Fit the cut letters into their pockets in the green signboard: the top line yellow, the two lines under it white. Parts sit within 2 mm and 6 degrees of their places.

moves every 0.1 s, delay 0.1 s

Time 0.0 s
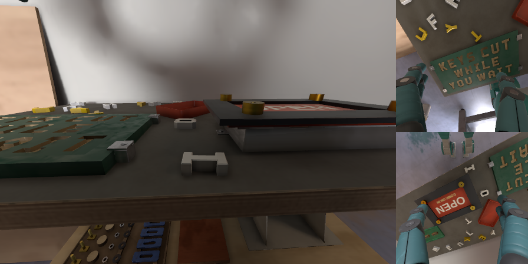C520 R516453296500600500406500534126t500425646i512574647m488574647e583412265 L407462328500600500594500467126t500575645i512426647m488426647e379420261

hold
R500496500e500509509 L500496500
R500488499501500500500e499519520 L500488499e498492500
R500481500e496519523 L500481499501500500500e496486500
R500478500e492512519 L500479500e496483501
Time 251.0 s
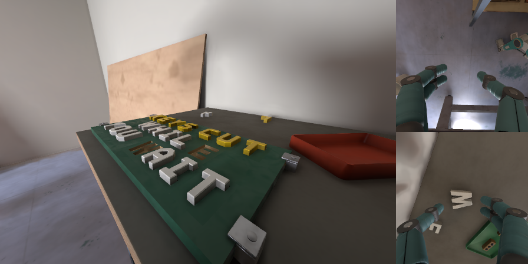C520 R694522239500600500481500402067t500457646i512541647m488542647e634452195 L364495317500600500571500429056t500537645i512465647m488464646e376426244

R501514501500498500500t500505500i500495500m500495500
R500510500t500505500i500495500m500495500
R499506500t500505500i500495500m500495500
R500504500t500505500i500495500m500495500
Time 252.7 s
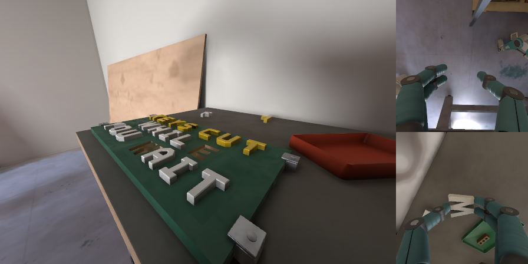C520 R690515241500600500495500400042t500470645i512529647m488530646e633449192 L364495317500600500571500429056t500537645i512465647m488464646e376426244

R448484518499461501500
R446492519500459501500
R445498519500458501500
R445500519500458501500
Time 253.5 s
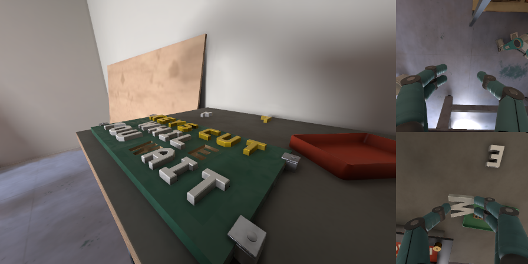C520 R645507257500600499591499458042t500470645i512529647m488530646e629440184 L364495317500600500571500429056t500537645i512465647m488464646e376426244

R445501518500459501500
R446501518500459501500
R446500518500459501500
R446500518499459501500e509515534
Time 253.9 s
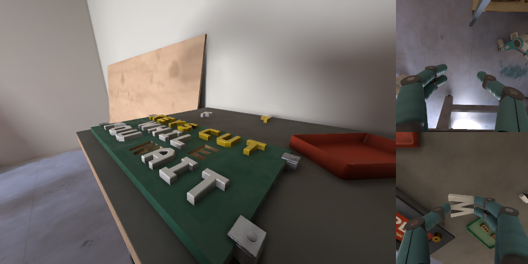C520 R624507264501600500599499511042t500470645i512529647m488530646e632444190 L364495317500600500571500429056t500537645i512465647m488464646e376426244

R446500518500459501500e506515541
R445500518500459501500e504515545
R445501517500459501500
R445500518500459501500
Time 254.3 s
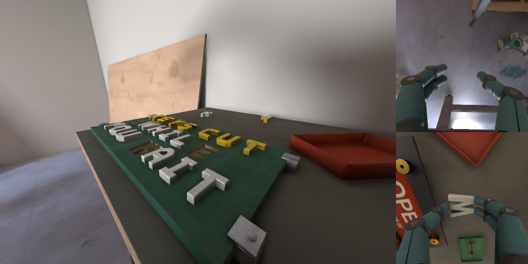C520 R597507272500600500569500573042t500470645i512529647m488530646e635451207 L364495317500600500571500429056t500537645i512465647m488464646e376426244

R445501518500459501500
R445500517500459500500
R445500517500459500500
R445500517500459501500e473509557
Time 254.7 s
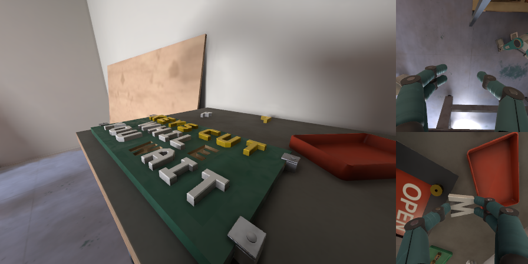C520 R576507279500600500521500598042t500470645i512529647m488530646e631459233 L364495317500600500571500429056t500537645i512465647m488464646e376426244

R445500516500459501500
R445499516500459501500
R444499516500459501500
R444500516500459501500e456497542
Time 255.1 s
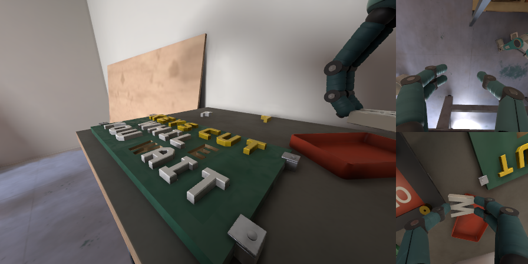C520 R549507287500600500453500588042t500470645i512529647m488530646e617462257 L364494317500600500571500429056t500537645i512465647m488464646e376425244

R444500516500459500500e453489537
R445500516501459500500e453492532
R444500515500459501500
R444500515500458501500
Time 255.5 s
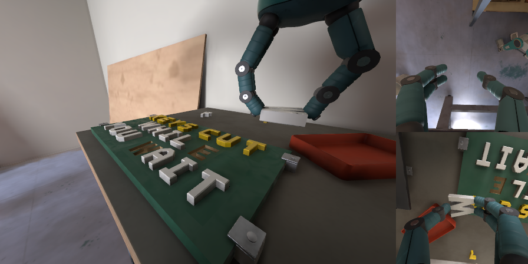C520 R525507294500600500410500544042t500470645i512529647m488530646e596460274 L364495317500600500571500429056t500537645i512465647m488464646e376426244

R444499515500458501500
R444500515500459501500
R444505515501459501500
R445510514501459501500
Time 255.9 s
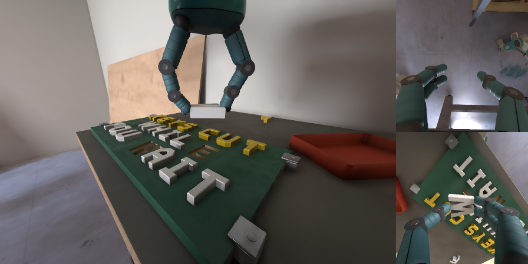C520 R500507300500600499401500484042t500470645i512529647m488530646e573461284 L364495317500600500571500429056t500537645i512465647m488464646e376426244

R451517513501463501500
R460521511501469501500
R474521507500480501500
R487517504500490501500
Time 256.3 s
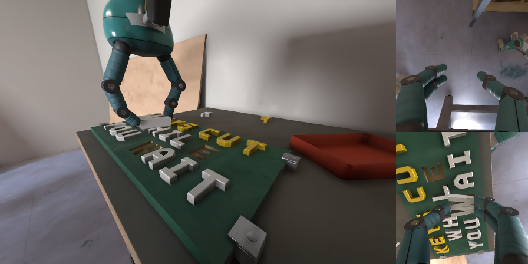C520 R479514305500600499424500435042t500470645i512529647m488530646e551464286 L364495317500600500571500429056t500537645i512465647m488464646e376426244

R496510502501496500500
R499503500501499500500
hold
hold
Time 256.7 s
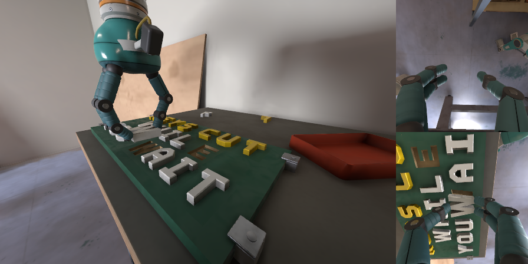C520 R475519306500600500431500428042t500470645i512529647m488530646e547466285 L364495317500600500571500429056t500537645i512465647m488464646e376426244

hold
R500504500
R500508499e502501500
R500509499500500501500
R501508499
